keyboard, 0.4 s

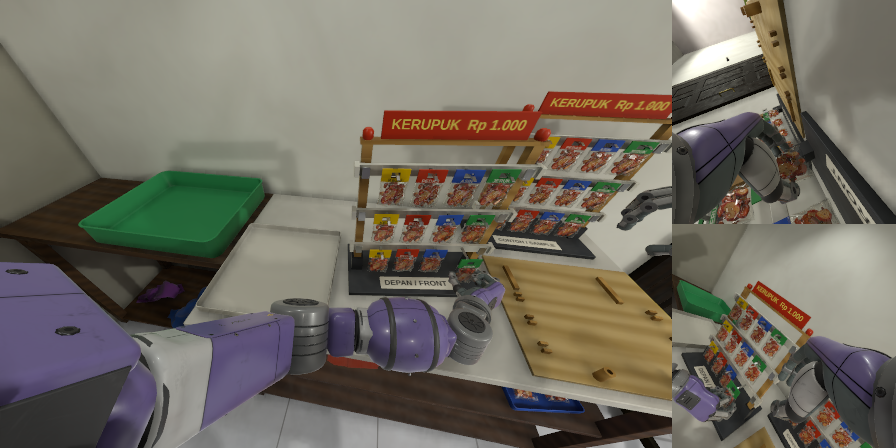R 463 229 245, -20 91 37, -44 -42 79, 30, tips 15 24 124, 21 69 125, 3 69 125, -12 70 121. L 333 475 355, 2 29 96, -100 -1 2, 47, tips 15 -16 124, 23 -77 125, 6 -78 125, -10 -41 60. Base. Head 29 40. Camera 1272, 0 64 76, 100 0 0

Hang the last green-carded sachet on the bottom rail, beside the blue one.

L> f2 w12 e1 l1 x14
